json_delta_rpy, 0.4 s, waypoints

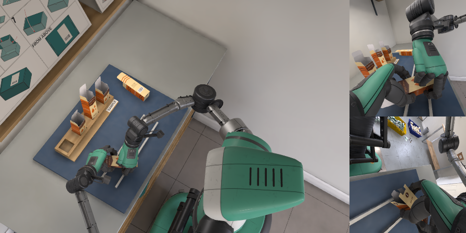R 458 -35 924, 31 -3 -95, -46 87 -18, 37, tips 16 21 124, 24 74 125, 6 73 125, -10 43 56, -22 42 51. L 504 -9 942, -38 -39 -84, -40 89 -23, 41, tips 15 -19 125, 24 -75 125, 6 -75 125, -10 -40 66, -22 -39 60. Base. Camera 274 420 2336, 6 -47 -88, -90 -41 16

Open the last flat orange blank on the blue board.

{"right": {"position": {"x": -0.2, "y": -0.2, "z": 0.4}, "grip": 0.23, "thumb": {"thumb_x": 3.0, "thumb_y": 15.0, "thumb_z": -3.0}, "index": {"index_x": -1.6, "index_y": -7.6, "index_z": -1.8}, "middle": {"middle_x": -0.3, "middle_y": -6.8, "middle_z": -1.8}, "ring": {"ring_x": -0.3, "ring_y": -0.5, "ring_z": 0.6}, "little": {"little_x": 0.7, "little_y": -0.9, "little_z": 0.7}}, "left": {"grip": 0.25, "thumb": {"thumb_x": 0.8, "thumb_y": -10.1, "thumb_z": -2.5}, "index": {"index_x": -0.4, "index_y": 4.5, "index_z": -0.8}, "middle": {"middle_x": 0.0, "middle_y": 4.2, "middle_z": -1.7}, "ring": {"ring_x": -0.6, "ring_y": -0.5, "ring_z": -2.0}, "little": {"little_x": 0.9, "little_y": -0.4, "little_z": -1.8}}}
